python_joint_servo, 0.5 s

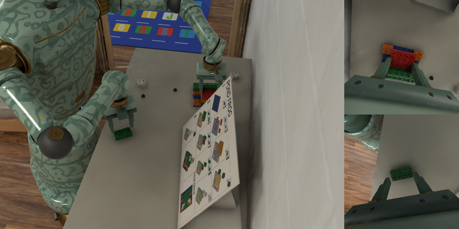R joints 90 25 -91 121 -142 112 99, 396 -57 790, 0 0 -100, 63 78 0, 61. L joints 98 42 -91 82 116 -101 9, 599 261 803, 0 0 -100, -89 -45 0, 57. Torso joints 200. Base. Camera 999 -776 1790, -34 61 -71, 88 48 0
right.servo_j([1.571, 0.431, -1.580, 2.111, -2.470, 1.948, 1.722])
right.gripper.move(0.061)
left.servo_j([1.710, 0.725, -1.589, 1.437, 2.032, -1.757, 0.157])
left.gripper.move(0.057)
torso.move(0.200)
base.move(0.000, 0.000, 0.000)

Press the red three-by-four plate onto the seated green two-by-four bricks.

right.servo_j([1.570, 0.430, -1.581, 2.109, -2.471, 1.947, 1.721])
left.servo_j([1.707, 0.725, -1.589, 1.430, 2.041, -1.760, 0.151])
left.gripper.move(0.068)
